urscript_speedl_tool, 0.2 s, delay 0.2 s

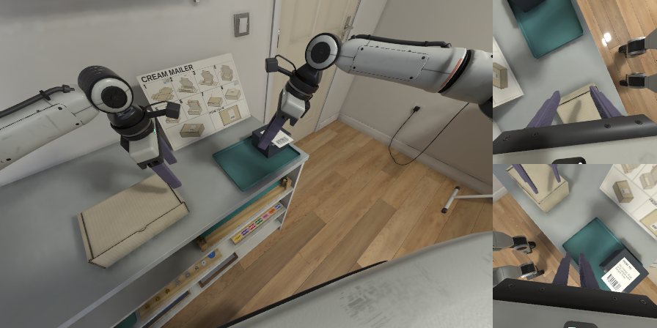R 52 357 410, -40 92 1, 19 8 98, 20. L -206 396 326, 9 99 14, 36 10 -93, 75. Base. Head -18 48. Camera 543, 0 74 67, 100 0 0

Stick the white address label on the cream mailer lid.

speedl(in_tool([-0.112, 0.067, 0.019, -0.76, -0.08, -0.73]), a=5) # right
rq_move(205) # right
speedl(in_tool([0.000, 0.000, 0.000, 0.00, 0.00, 0.00]), a=5) # left
rq_move(106) # left
set_base([0.000, 0.000, 0.00])
set_head([0.00, 0.00])
